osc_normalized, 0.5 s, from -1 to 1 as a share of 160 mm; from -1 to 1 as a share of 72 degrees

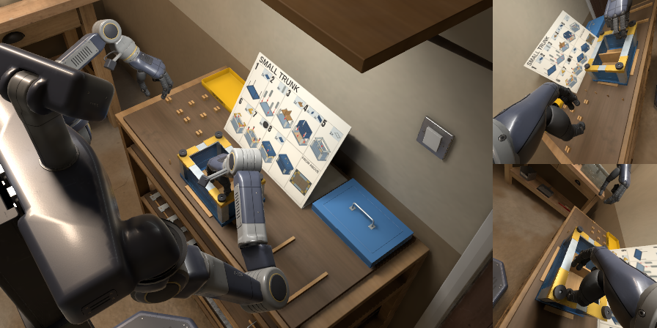R 406 83 138, 0 0 -100, 9 100 0, 47, tips 11 19 124, 24 80 125, 7 80 125, -10 40 66, -21 39 60. L 417 453 219, -1 -1 -100, -76 65 0, 34, tips 15 -22 124, 24 -72 126, 6 -71 125, -10 -40 66, -22 -39 60. Base. Camera -33 -647 1222, 38 53 -76, 81 -59 0

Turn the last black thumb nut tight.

[-0.109, -0.205, 0.005, 0.000, 0.000, 0.000, -0.12, 0.024, -0.023, 0.003, 0.000, 0.000, 0.000, 0.000, 0.000, 0.000, 0.000, 0.000, 0.000, 0.000, 0.000, 0.000, -0.003, 0.001, 0.001, 0.000, 0.000, 0.000, 0.28, 0.000, 0.000, 0.000, 0.000, 0.000, 0.000, 0.000, 0.000, 0.000, 0.000, 0.000, 0.000, 0.000, 0.000, 0.000, 0.000, 0.000, 0.000]
